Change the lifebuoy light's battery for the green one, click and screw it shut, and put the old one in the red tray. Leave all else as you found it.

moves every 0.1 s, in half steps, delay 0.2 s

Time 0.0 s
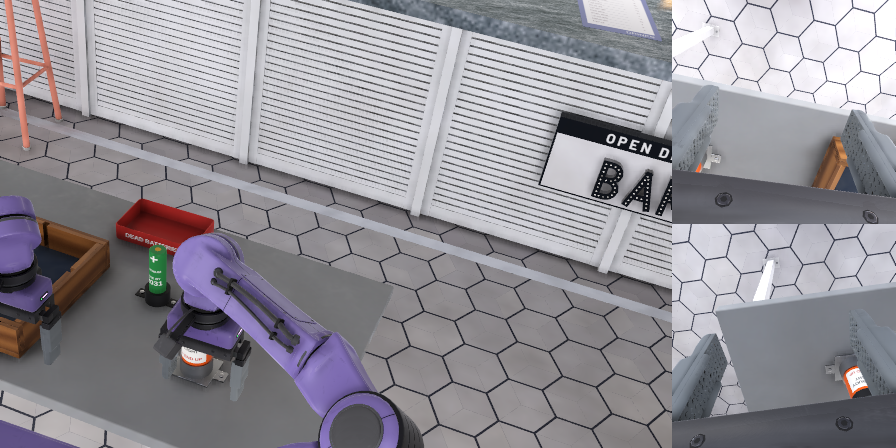C535 R482715458500600500404500528094e533659391 L414718469500600500404500528094e330657466

hold
B504500497
B514500488
B529499476
B543499465
R507506510 L507504510 B554498457
R507504507 B561497451
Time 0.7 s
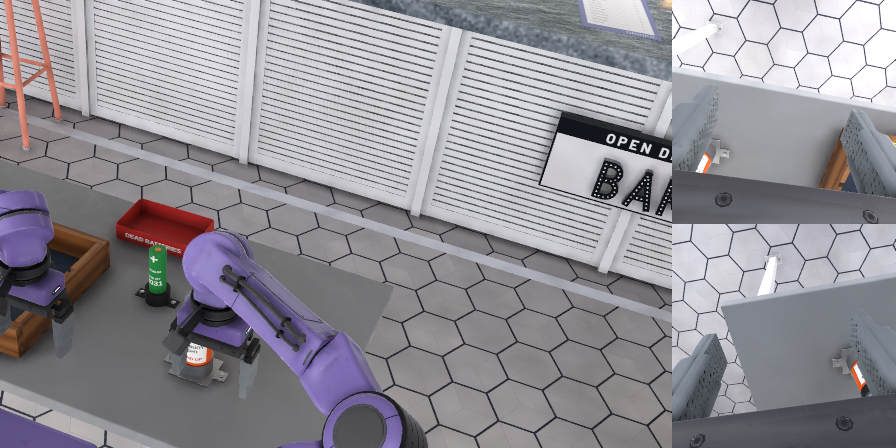C535 R489714462500600501406500534094e537659393 L422717478500600501406500534094e338657480

B564497446
B564497448
B560497452
B553498457
B542498467
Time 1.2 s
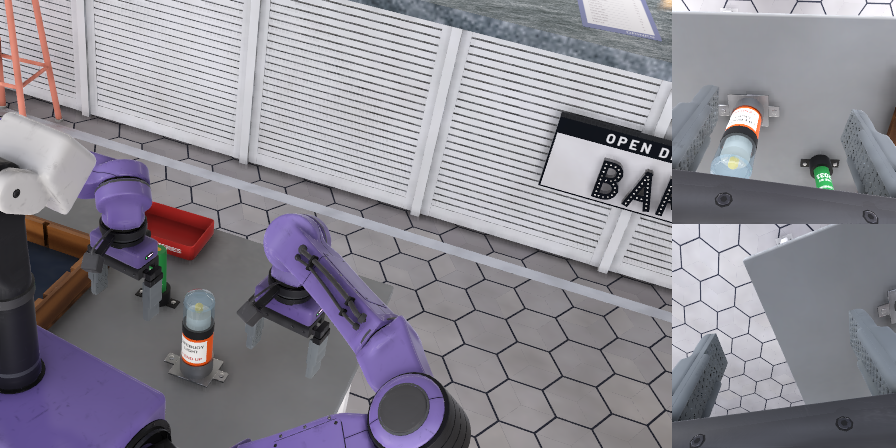C535 R513715476500600500413500548094e546659399 L448718502500600500413500549094e363657513

R496498496 B529499477
B514499489
R492496494
hold
hold
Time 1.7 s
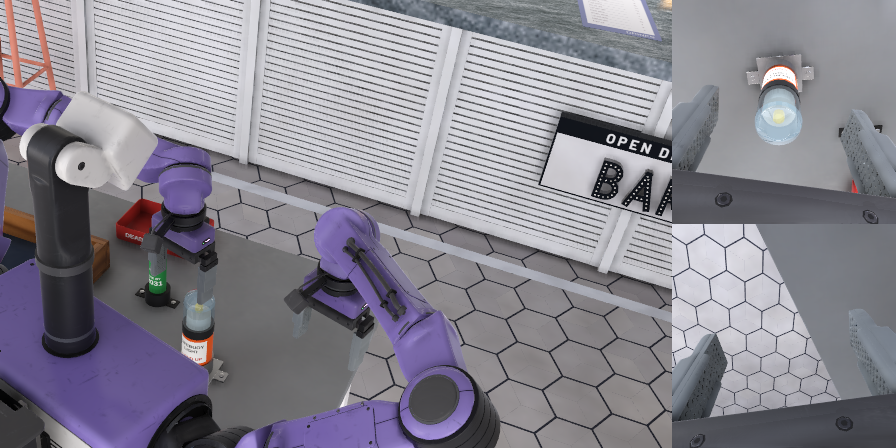C535 R527715482500600500417500556094e554659402 L465718514500600500417500556094e384657536

hold
hold
hold
hold
hold
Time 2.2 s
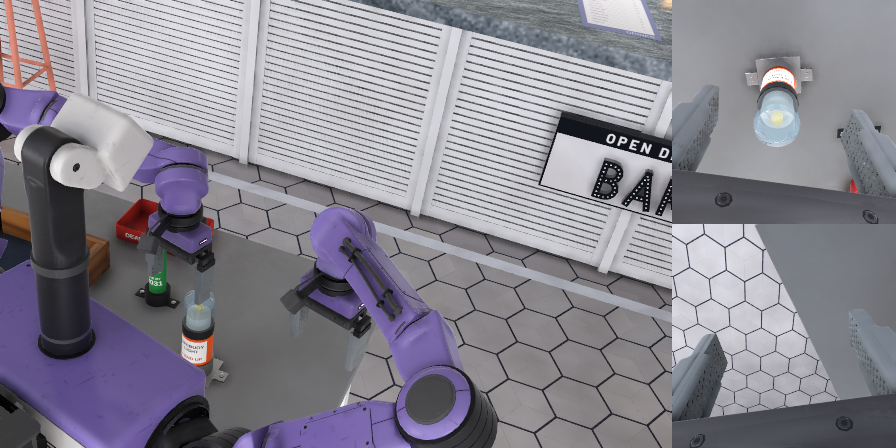C535 R526715482500600500417500556094e554659402 L465718513500600500417500556094e384657535

hold
hold
R479504518500506500486 L492506532500500500474 B500500500
R453506537500512500500 L482510568500496500500
R423508561500522500500e463452580 L472516606500478500500
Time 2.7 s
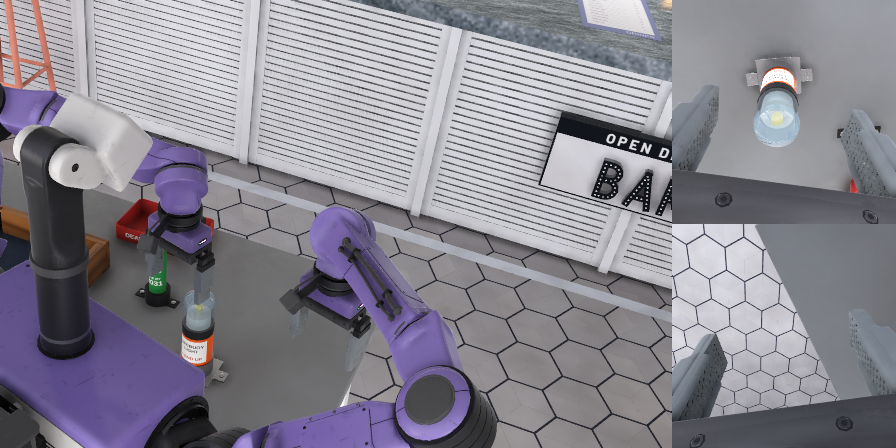C535 R525715482500600500417500556088e553659403 L464718514500600500417500556088e383657536

R404508579500530500500e452448600 L464520632500454500500
R393510588500538500500e439448609 L461522644500422500500
R391512589500542500500e428452612 L461522647500394500500
R390512587501548501500e418458611 L463520639501376501500
R390514587501550501500e411466606 L463520637501366501500
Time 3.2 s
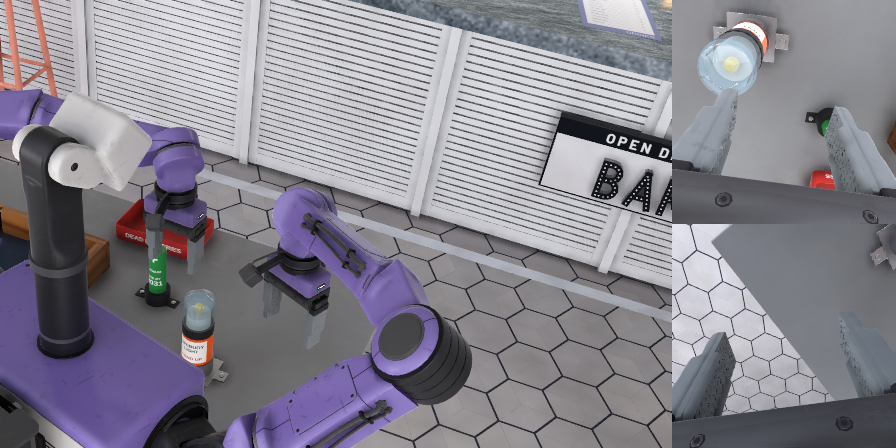C535 R508716496501600499430501572080e544649421 L458721538500600499403500525068e374663537

R390512587501552501500e405474600 L464520635501362501500
R390514587501554501500e400482598 L464520635501360501500
R391518589501554501500e395492593 L463520639503362500500
R394528586503552500500e395504590 L463520639503368500500
R405550578503550500500e405516583 L464520632503388500500
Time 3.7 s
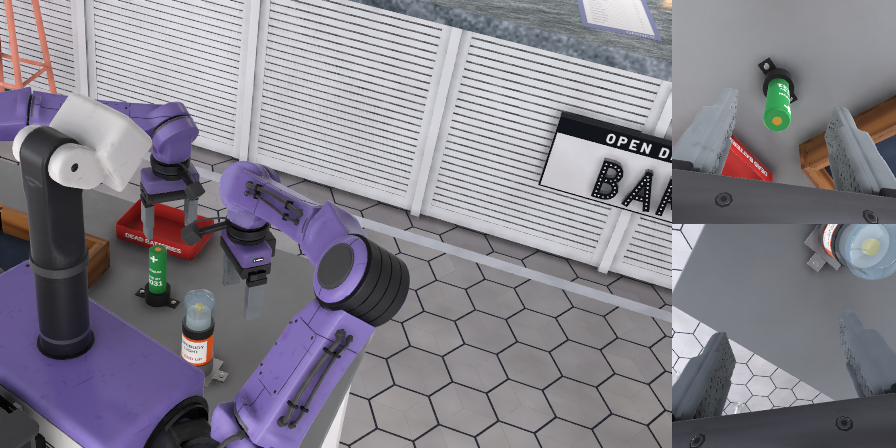C535 R487719513500600499460501591080e525643442 L451725565500600499421499438068e372667539

R420574564503546500500e420526575 L470518616501414501500
R448600542501542501500e443530561 L480512577501446501500
R473614521501536501500e461532549 L491506542
R493606507501528501500e478528535
R499584499503520500500e488522525
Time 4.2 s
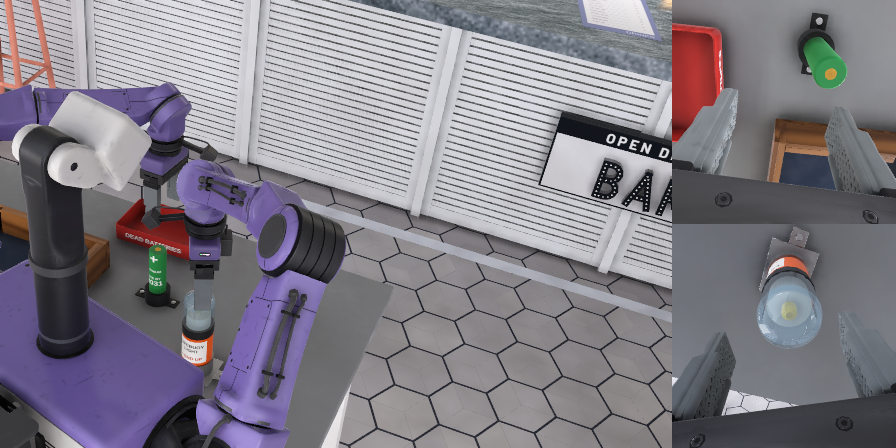C535 R472734525500600499489501599080e509648457 L446729585500600499467499406068e374670542

R501550499e496512515
Re497506508
R500508500500502500500
hold
hold
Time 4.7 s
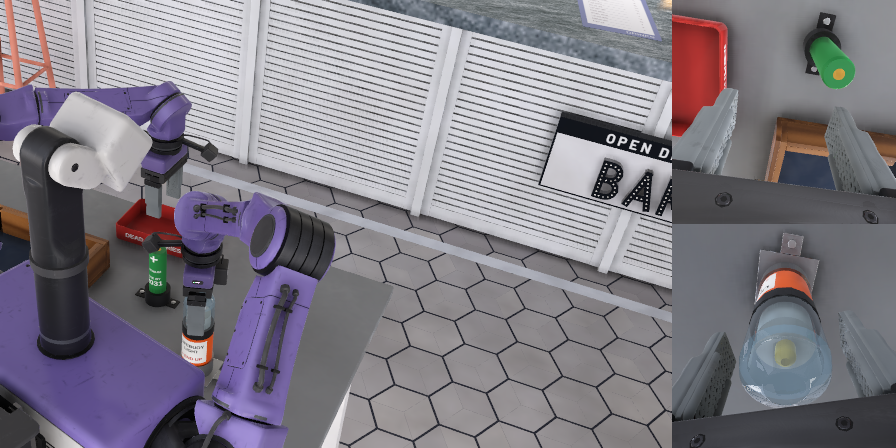C535 R472745525500600500498500600080e508651460 L446729585500600500468500405068e374670542

hold
R500502500500500500460
R500502503500500500460
R500502503500500500460
R500502500500492500490
R500502500500454500490
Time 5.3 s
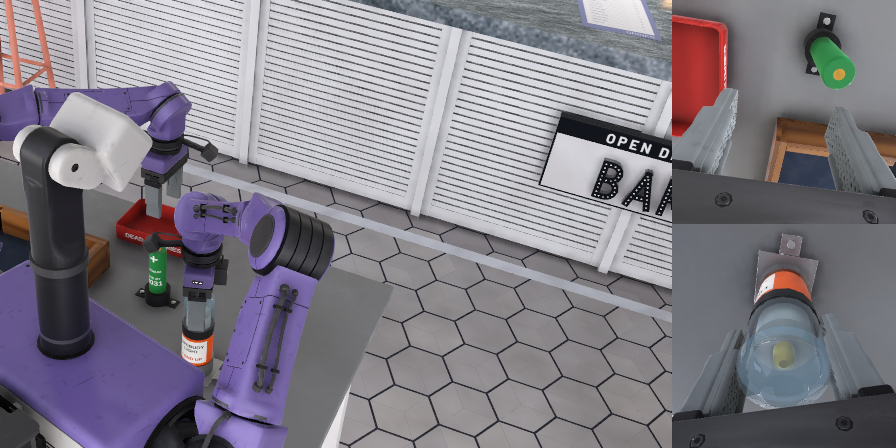C535 R472745526500600500498500600056e508651460 L446729585500600500468500405068e374670542

R500502500500408500490e542526512
R500502500500370500500
R500502500500352500500e565548518
R500502500500346500500
R500502500500346500500e561556516
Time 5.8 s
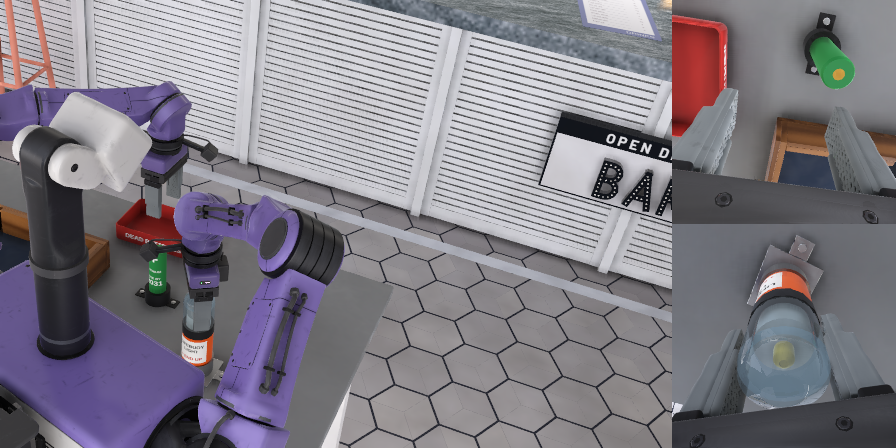C535 R472745526500600500454500589056e515655462 L446729585500600500468500405068e374670542

R500502500500346500500
R500502500500346500500e552562516
R500502500500346500500
R500502500500346500500e541566516
R500502500500344500500
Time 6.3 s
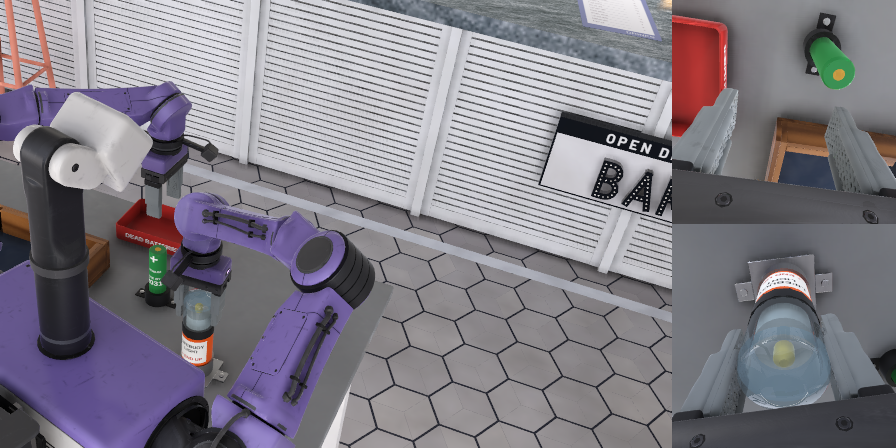C535 R472745526500600500401500515056e523664464 L446729585500600500468500405068e374670542

R500502500500344500500e534570515
R500502500500346500500
R500502500500346500500e525570512
R500502500500346500500
R500502500500346500500e517572512
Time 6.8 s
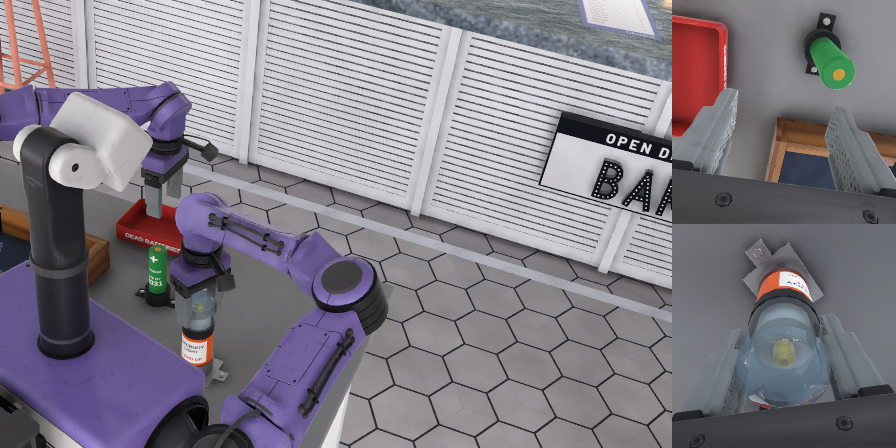C535 R472744526500600500437500422056e531676467 L446729585500600500468500405068e374670542

R500502500500346500500
R500502500500346500500e511570509
R500502500500344500500
R500502500500344500500e500564508
R500502500500344500500e498566507
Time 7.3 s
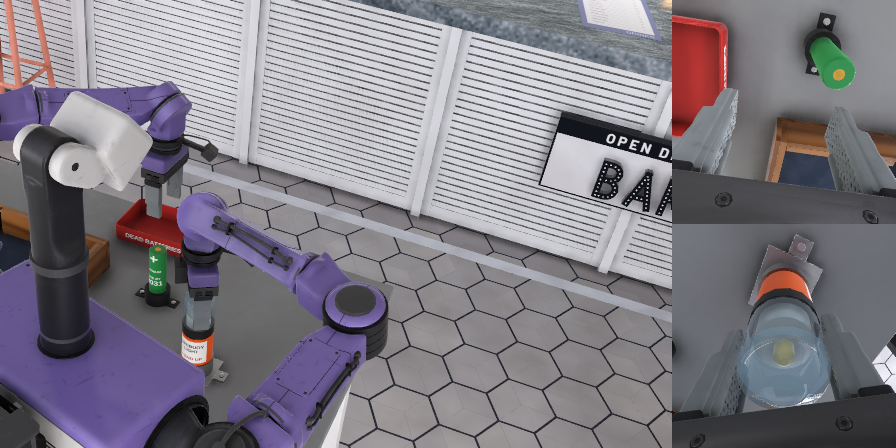C535 R472744526500600500535500406056e534688469 L446729585500600500468500405068e374670542

R500502500500346500500
R500502500500346500500e496564504
R500502500500346500500e489568505
R500502500500346500500
R500502500500346500500e482568504
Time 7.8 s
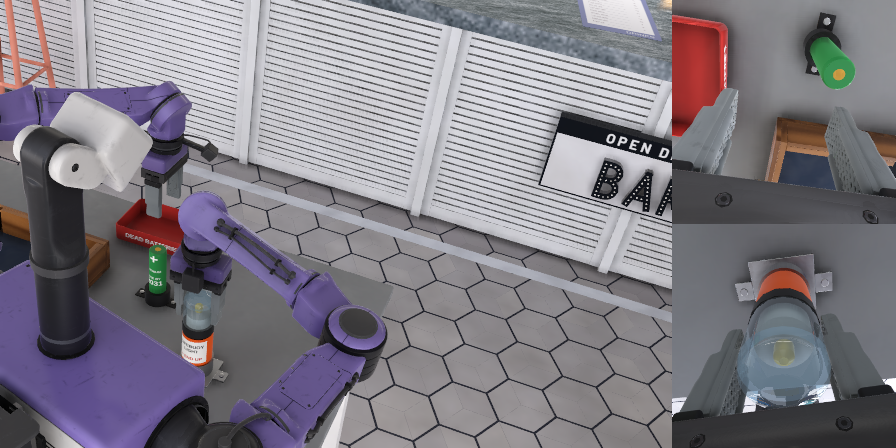C535 R472744526500600500599500484056e534700470 L446729585500600500468500405068e374670542

R500502500500346500500
R500502500500346500500
R500502500500346500500e476560501
R500502500500352500500
R500502500500392500500
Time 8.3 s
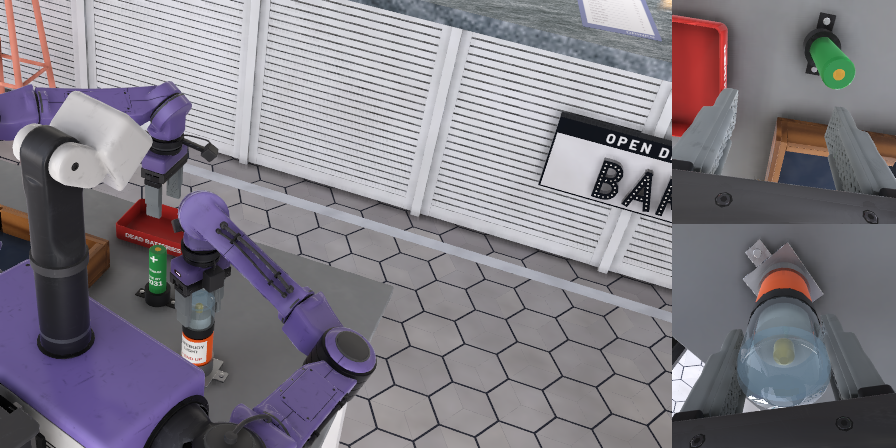C535 R472744526500600500564500577056e531712471 L446729585500600500468500405068e374670542

R501502501500436500500
hold
hold
hold
hold
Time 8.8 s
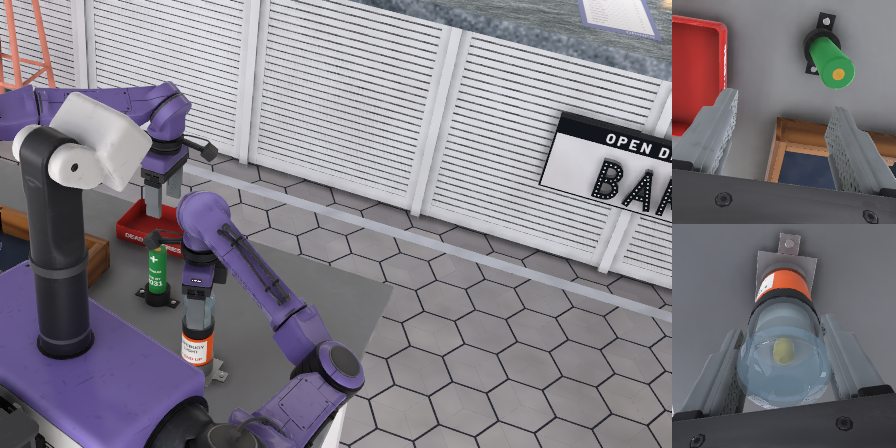C535 R472744526500600500501500600056e528719471 L446728585500600500468500405068e374670542

R501502501500500500515
hold
hold
hold
R499500499500524500500
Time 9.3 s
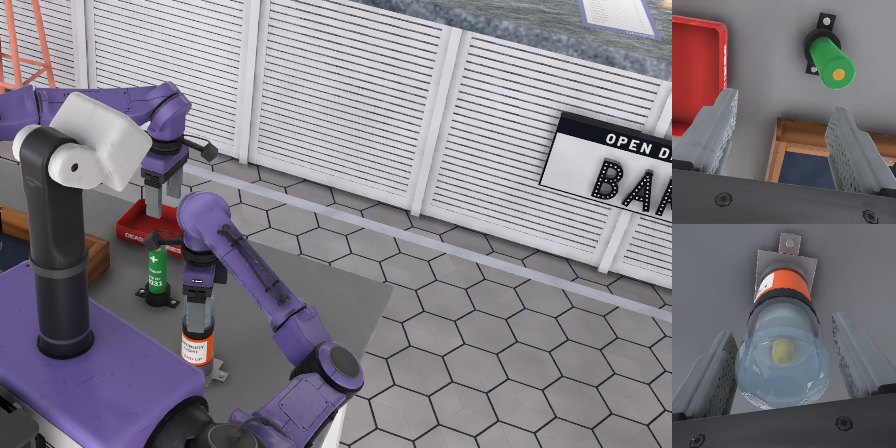C535 R472744526500600500500500600071e528720471 L446729585500600500468500405068e374670542

R499500499500570500500e511478500
R500500500500612500500
R500500500500638500500e521454499
R501498499500648500500
R501498499500652500500e521446496
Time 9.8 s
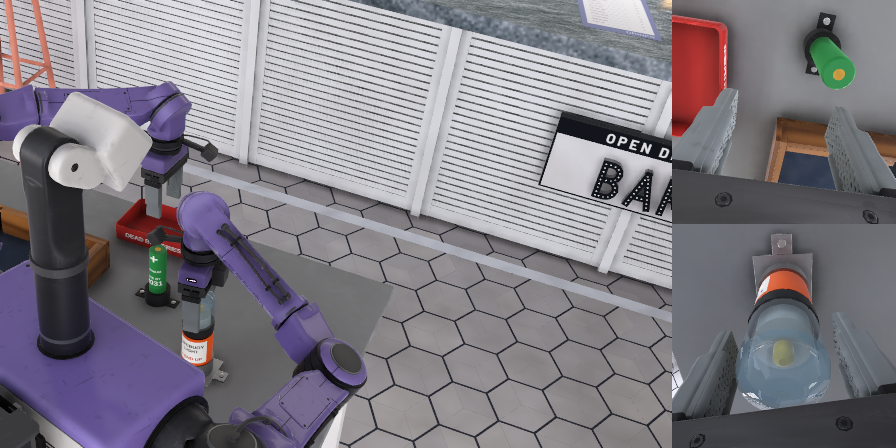C535 R472744526500600500536500593071e530715471 L446729585500600500468500405068e374670542

R501498499500652500500
R500500500500654500500e517440495
R500500500500652500500
R500500500500652500500e509438494
R500498500500652500500e504440496
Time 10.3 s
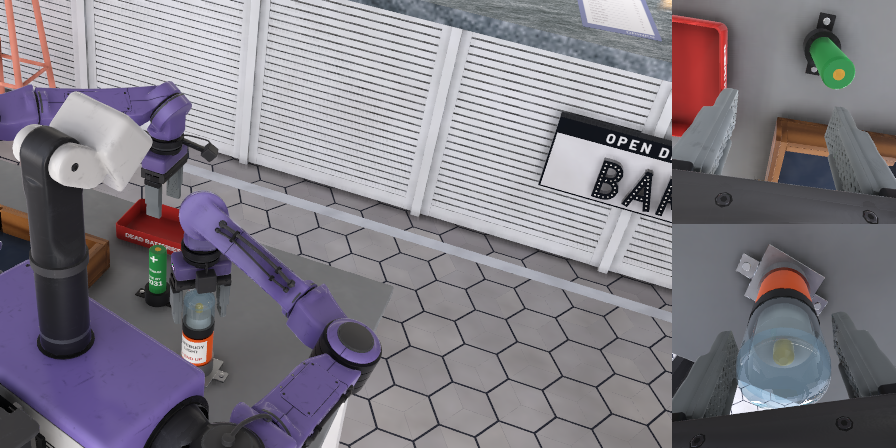C535 R472744526500600500596500526071e533705470 L446729585500600500468500405068e374670542

R500498500500654500500
R501498501500654500500e502442493
R500500500500652500500
R500500500500652500500e494440491
R500500500500652500500
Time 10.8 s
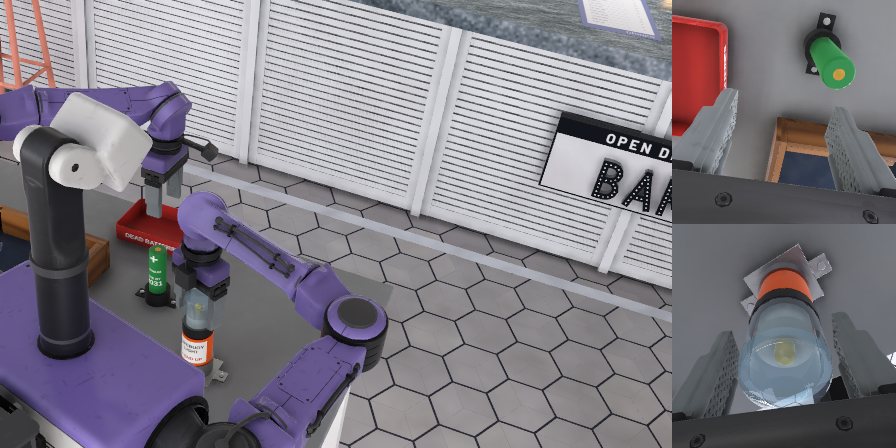C535 R472744526500600500563500423071e534691469 L446729585500600500468500405068e374670542

R501500499500652500500e486438491
R501498499500652500500e483440491
R501498499500652500500
R500498500500652500500e476440490
R500500500500654500500
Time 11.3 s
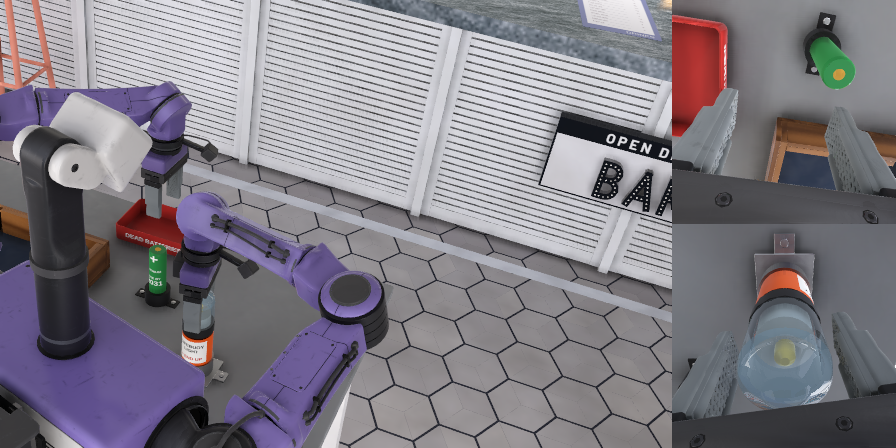C535 R472744526500600500465500406071e532678467 L446729585500600500468500405068e374670542

R500500500500654500500e468440490
R500500500500654500500
R500498500500652500500e462442487
R500498500500652500500
R500498500500652500500e455446485
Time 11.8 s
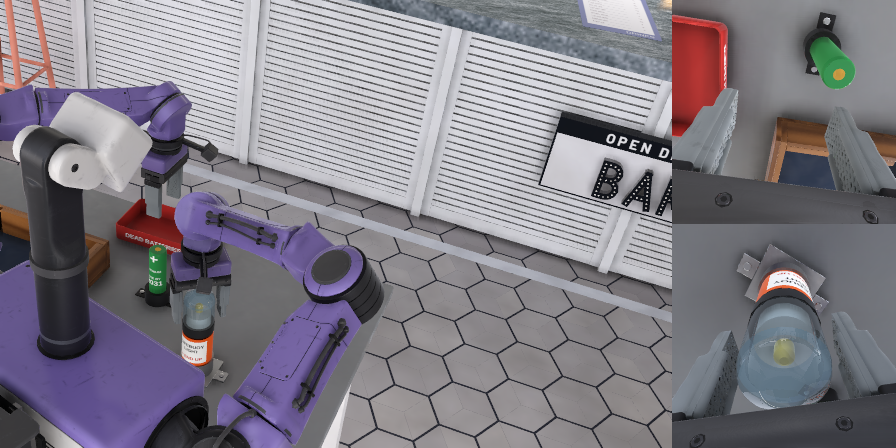C535 R472744526500600500404500473071e527668465 L446729585500600500468500405068e375670542

R500500500500652500500
R500500500500652500500e445450484
R500500500500652500500
R500500500500652500500e438456482
R501498501500628500500
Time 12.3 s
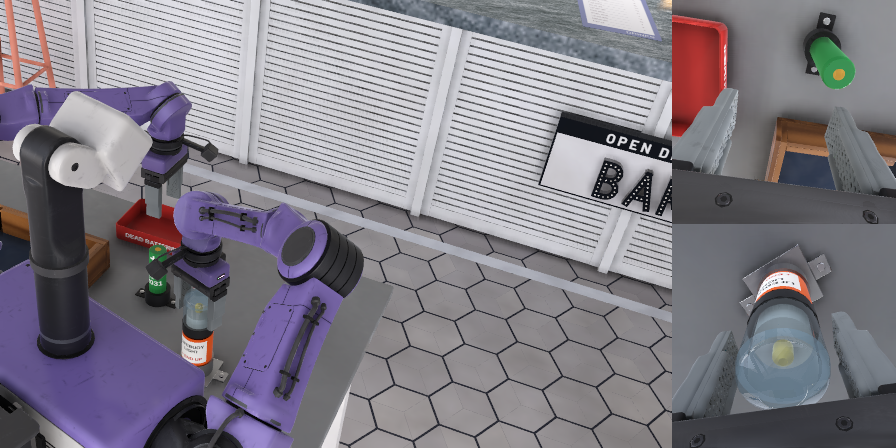C535 R472744526500600500428500570071e517657463 L446729585500600500468500405068e374670542

R503498500500584500500
hold
hold
hold
R500500500
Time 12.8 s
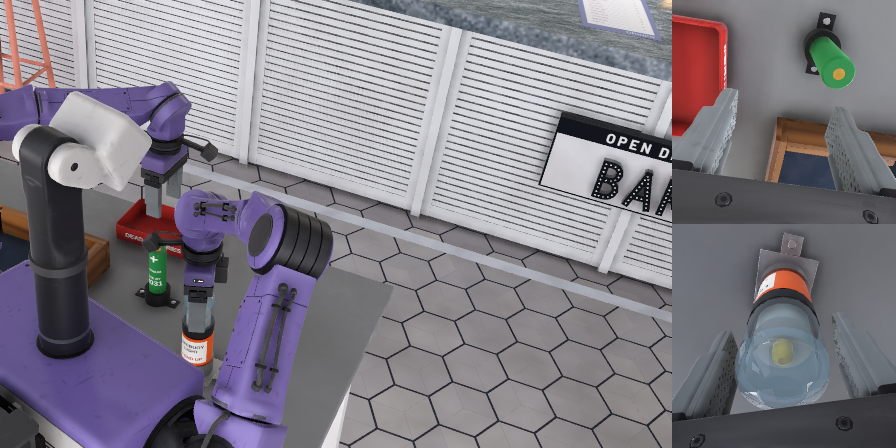C535 R472744526500600500497500600071e507650460 L446729585500600500468500405068e374670542

R499500499500500500460
R499500499500500500460
R500500500500500500460
R500500500500500500490
R500500500500492500490
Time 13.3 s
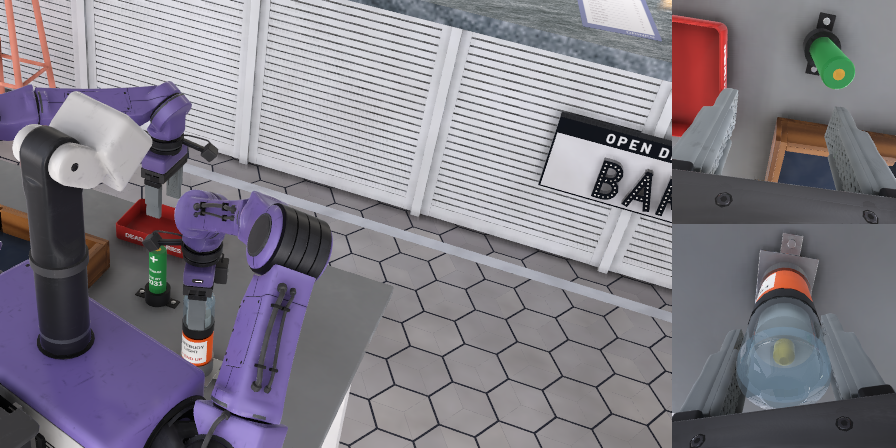C535 R472744526500600500499500600056e507650460 L446729585500600500468500405068e374670542

R500500500500454500490e524514505
R500500500500410500500
R500500500501374501500e558536514
R500500500501360501500e563544517
R500500500501354501500
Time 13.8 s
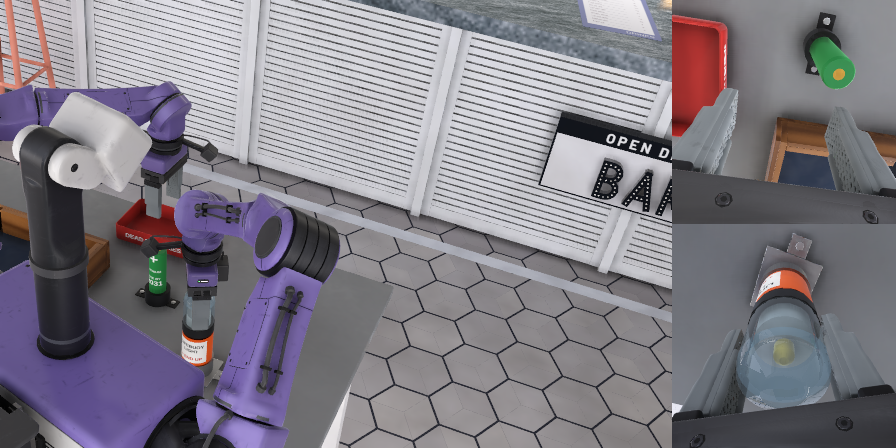C535 R472744526500600500463501593056e512653461 L446729585500600500468500405068e374670542

R500500500501352501500e561554516
R500500500501352501500
R500500500500352503500e552560516
R500500500500352503500
R500500500499352501500e545564515
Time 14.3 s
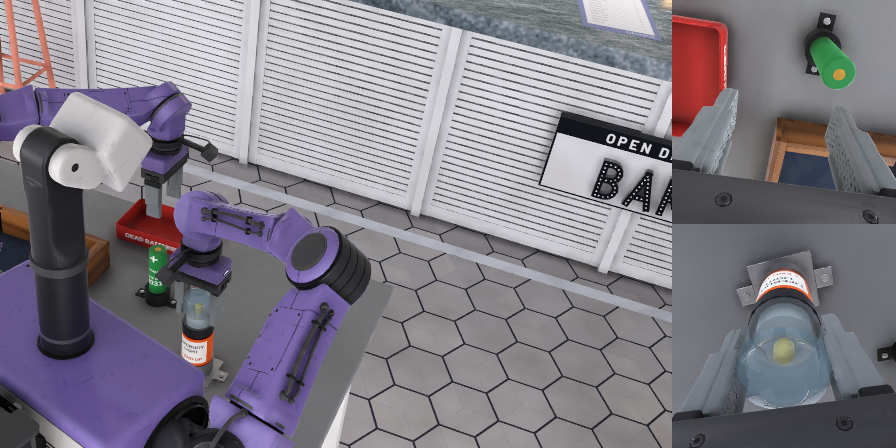C535 R472744526501600500404501528056e521661464 L446729585500600500468500405068e374670542

R500500500499352501500
R500500500499352501500e535566513
R500500500499352501500
R500500500499352501500e525566512
R500498500499352501500
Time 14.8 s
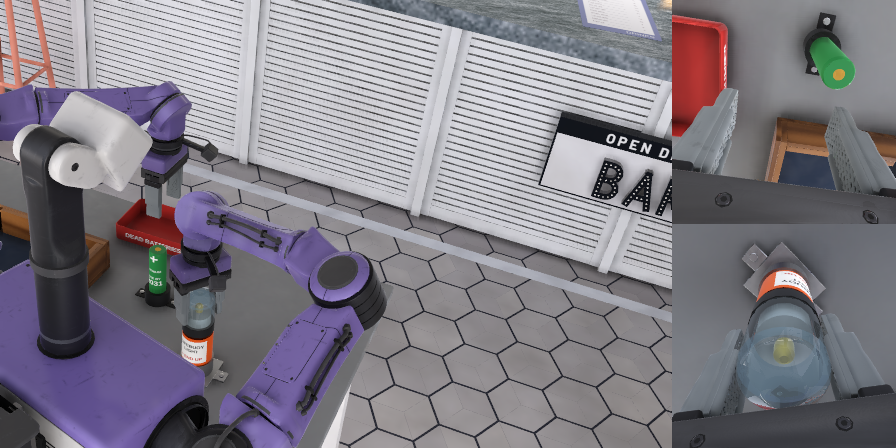C535 R472744526501600500425501433056e529672466 L446729585500600500468500405068e374670542

R500498500499352501500e518566510
R500498500499352501500
R500500500499352501500e510566510
R500498500499352499500
R500498500499352499500e503564509
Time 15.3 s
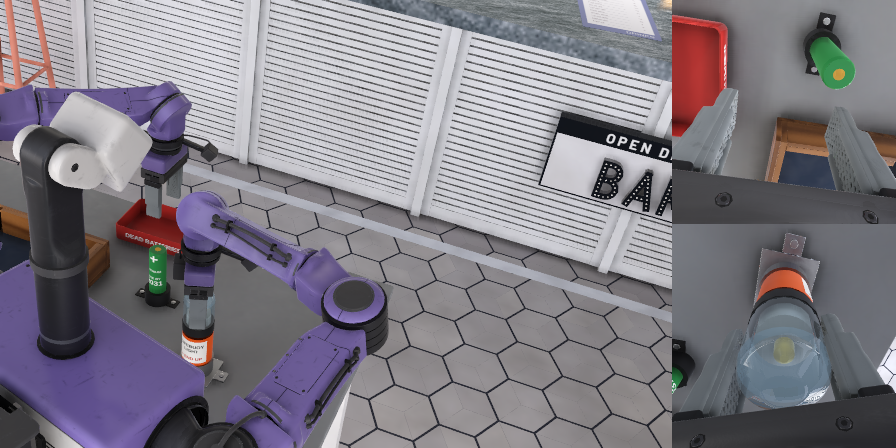C535 R472744526500600501517501401056e533685468 L446729585500600500468500405068e374670542

R500498500499352499500
R500500500499352499500e498566507
R500498500499350499500
R501498501499350499500e491558506
R501498501500350500500
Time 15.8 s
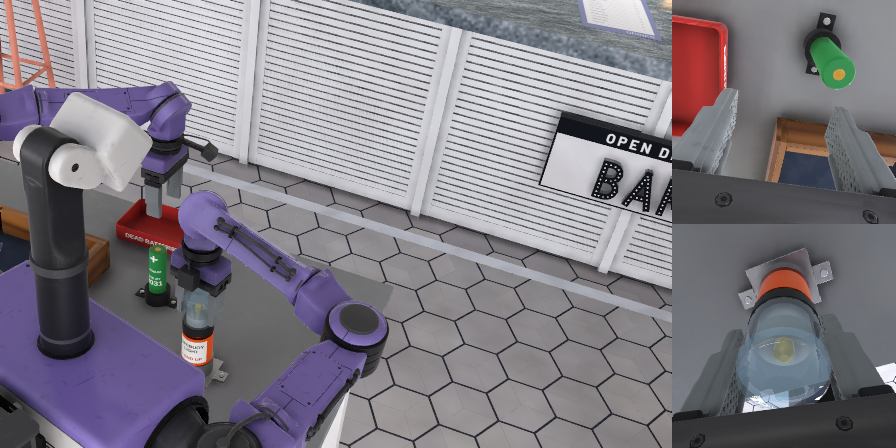C535 R472743526500600500593501462056e534697470 L446728585500600500468500405068e374670542

R501498501500352500500e487558504
R501498501500352500500e480562505
R501498501501352499500
R501498501501352499500e482542504
R501498501501352499500
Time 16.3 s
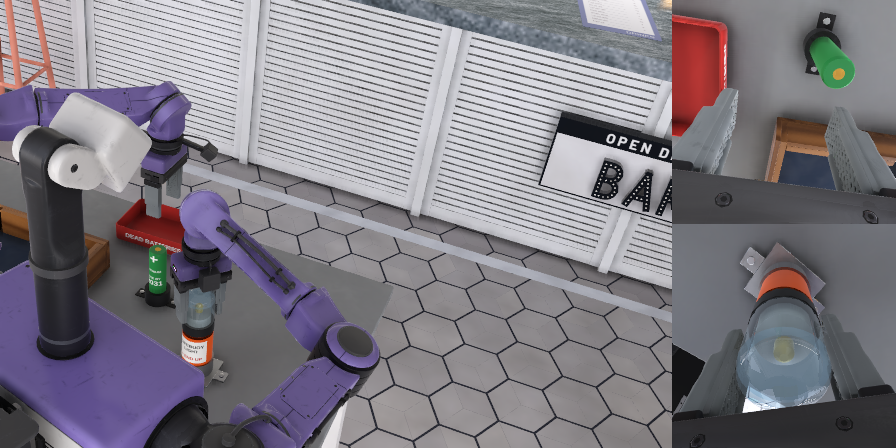C535 R472743526500600500574501567056e532711471 L446728585500600500468500405068e374670542

R500498500501352499500
R501498501500358500500
R500488500500396500500
R500474500
R500448500500476500500
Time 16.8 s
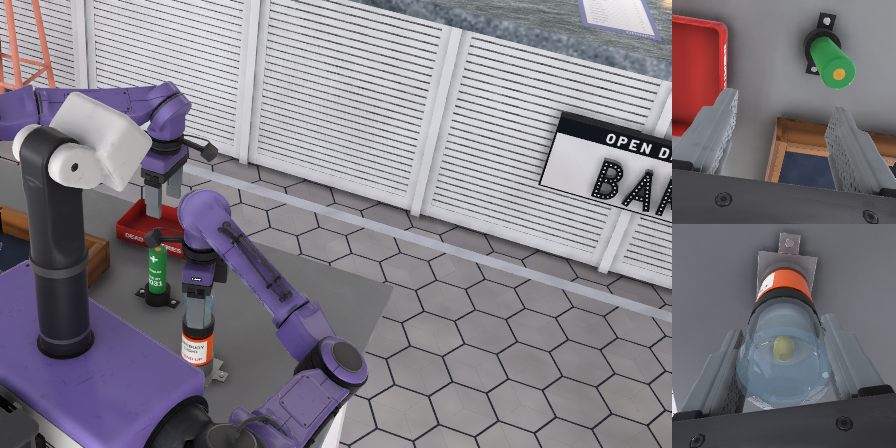C535 R472743526500600499495501600056e529717471 L446729585500600500468500405068e374670542

R500426500
R499412501e504426510
R499416499e500432508
R499438499e497454506
Re499474501
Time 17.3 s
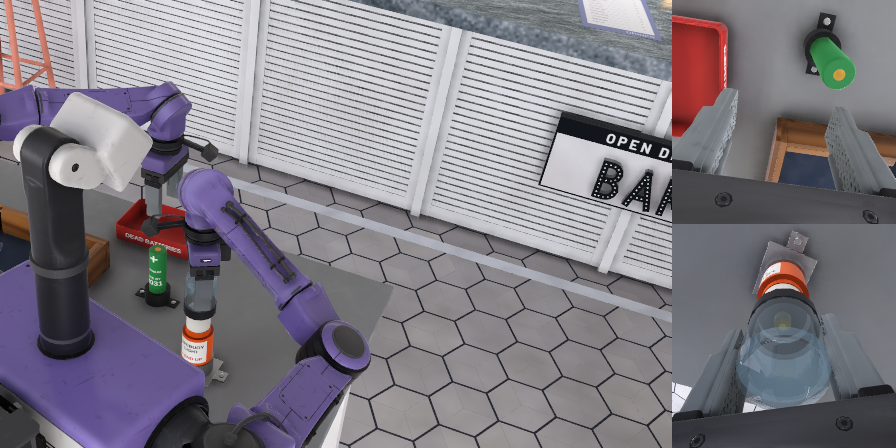C535 R472730526500600500477500597056e529707473 L446729585500600500468500405068e375670542

hold
hold
hold
hold
R527500479500508500500 L513500470
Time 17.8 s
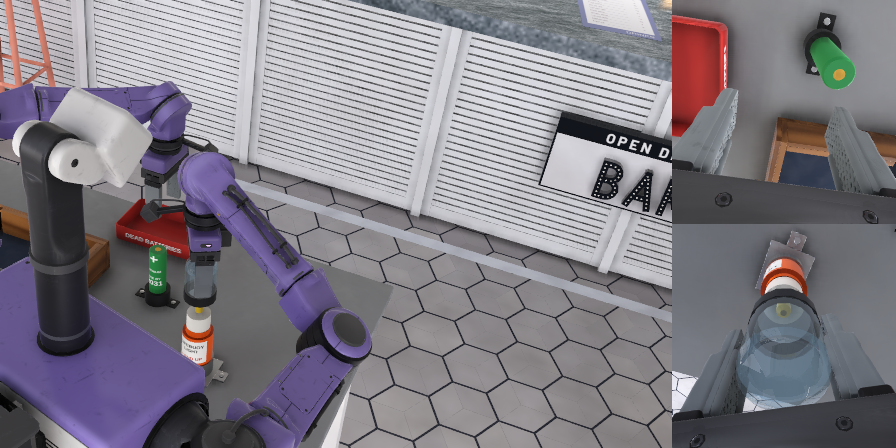C535 R472726526500600499477501597056e528704473 L446729585500600500468500405068e374669542

R556500457500518500500 L526498438
R589498433500532500500 L544498402
R609498417500544500500 L556496379
R620498408500550500500e610488401 L560498369
R624500407500552500500 L559500365
R624500407497544500500 L559500365
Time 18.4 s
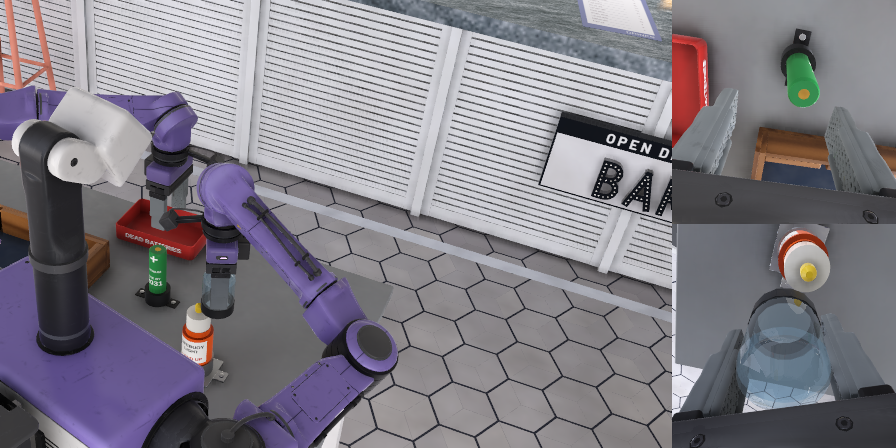C535 R483726518500600500491500600056e540703465 L451729574500600500468500405068e374668541

R624500407497536500500 L560500364499500499500
R623500406 L560504364
R622500407 L559512365
R612500414e546508372 L556530371
R596498426499502499500e533512387 L550550385
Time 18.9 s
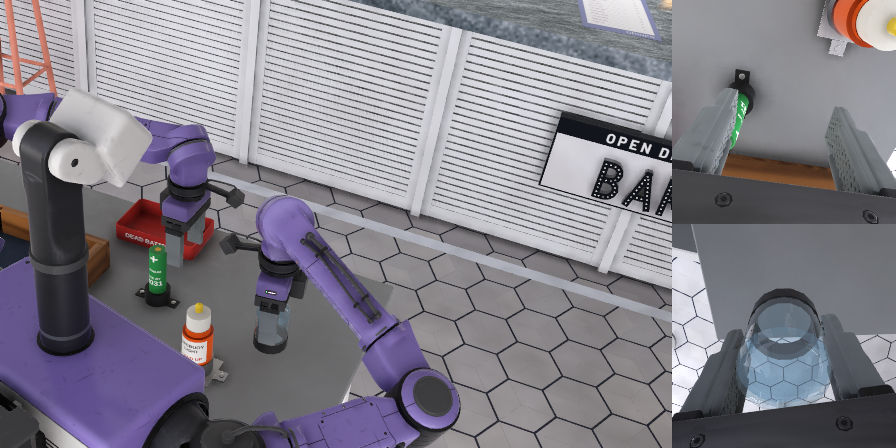C535 R507726500500600501519499598056e559702441 L463729547500600501468500405068e380665541

R564498451e517506428 L537578417
R536500474 L521596452
L509592480
L500574494
L499544499
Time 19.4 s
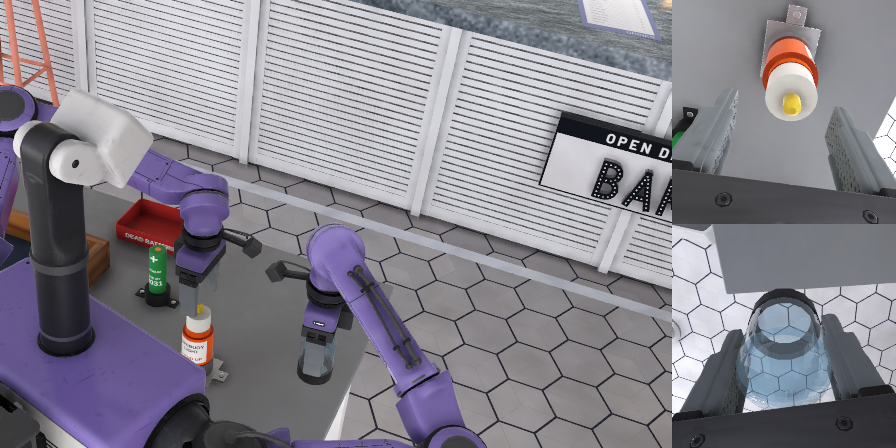C535 R525725487500600501521500598056e566704422 L472739526499600501468500405068e392666543

hold
hold
hold
hold
L500500500500500500460
